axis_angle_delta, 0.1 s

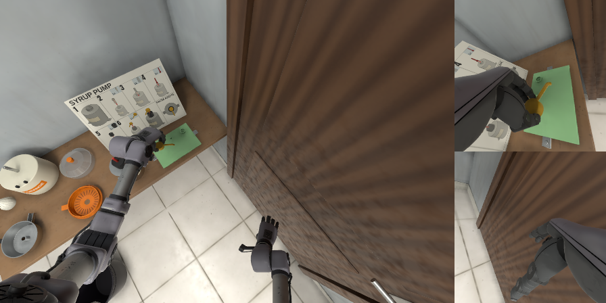R 250 -147 689, -1 -10 -99, 100 -10 0, 96, tips 15 -12 123, 26 105 124, 5 106 125, -16 106 122, -40 102 103. L 487 395 869, 0 1 -100, -99 14 0, 27, tips 14 -23 124, 22 -66 126, 5 -66 125, -11 -40 59, -27 -38 55. Base. Camera 214 13 1705, 35 9 -93, 24 -97 0

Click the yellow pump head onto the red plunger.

right position: 0.0 0.0 0.0; rotation: -0.81 -0.56 -0.15 0.1
left position: -2.6 2.6 3.3; rotation: -0.04 0.02 -1.00 15.5; gripper: 1.2; thumb: 0.5 -3.2 -1.1; index: -0.2 1.8 -0.6; middle: 0.0 1.5 -0.6; ring: 0.0 -0.1 -0.3; little: 0.0 -0.1 -0.2
base: 0.0 0.0 0.0
